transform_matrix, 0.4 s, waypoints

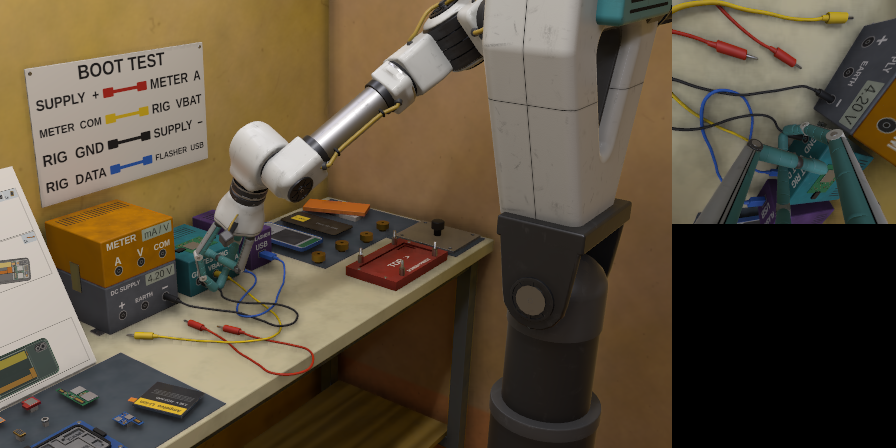R 669 -136 31, 40 -2 -92, 92 -3 40, 31, tips 0 53 154, 5 2 198, -7 2 199. Base. Camera -296 766 646, 57 -74 -36, -79 -62 1
matrix: 0.030 0.917 0.399 0.669 1.000 -0.025 -0.017 -0.136 -0.006 0.399 -0.917 0.031; gripper: 0.031; thumb: 0.000 0.053 0.154; index: 0.005 0.002 0.198; middle: -0.007 0.002 0.199
base: 0.000 0.000 0.000

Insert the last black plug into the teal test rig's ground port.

matrix: 0.030 0.907 0.420 0.676 1.000 -0.024 -0.020 -0.136 -0.008 0.420 -0.907 0.031; gripper: 0.044; index: -0.016 0.001 0.190; middle: 0.015 0.000 0.191
